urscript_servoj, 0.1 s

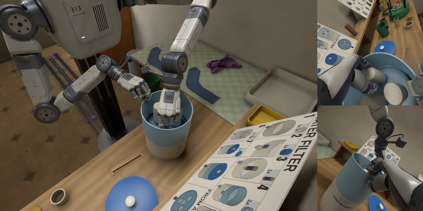R joints 9 18 -66 131 -43 -77 55, 407 19 267, 56 10 -82, 81 15 57, 0, tips 15 39 124, 24 54 125, 7 53 125, -10 43 56, -22 42 51. L joints 96 27 -117 101 70 -31 32, 534 0 254, 0 0 -100, -57 82 0, 36, tips 15 -12 125, 15 -82 126, 7 -44 74, -10 -40 66, -22 -39 60. Torso joints 859. Base. Camera 803 -268 781, -49 44 -75, 68 73 -2
servoj([0.1652, 0.3059, -1.1475, 2.2865, -0.7578, -1.3480, 0.9583]) # right
rq_move(255) # right
set_thumb([0.015, 0.039, 0.124]) # right
set_index([0.024, 0.054, 0.125]) # right
set_middle([0.007, 0.053, 0.125]) # right
set_ring([-0.010, 0.043, 0.056]) # right
set_little([-0.022, 0.042, 0.051]) # right
servoj([1.6748, 0.4777, -2.0403, 1.7662, 1.2289, -0.5489, 0.5513]) # left
rq_move(159) # left
set_thumb([0.015, -0.012, 0.125]) # left
set_index([0.015, -0.082, 0.126]) # left
set_middle([0.007, -0.044, 0.074]) # left
set_ring([-0.010, -0.040, 0.066]) # left
set_little([-0.022, -0.039, 0.060]) # left
set_torso([0.859])
set_base([0.000, 0.000, 0.0000])

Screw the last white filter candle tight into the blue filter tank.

servoj([0.1618, 0.3134, -1.1534, 2.2754, -0.7698, -1.3358, 0.9748]) # right
set_thumb([0.017, 0.056, 0.117]) # right
set_index([0.022, 0.047, 0.122]) # right
set_middle([0.005, 0.044, 0.120]) # right
set_little([-0.021, 0.042, 0.051]) # right
servoj([1.6187, 0.4715, -1.9763, 1.8216, 0.9437, -0.7389, 0.9922]) # left
rq_move(160) # left
set_thumb([0.015, -0.011, 0.125]) # left
set_little([-0.021, -0.039, 0.060]) # left
set_torso([0.865])
set_base([0.000, 0.000, -0.0001])
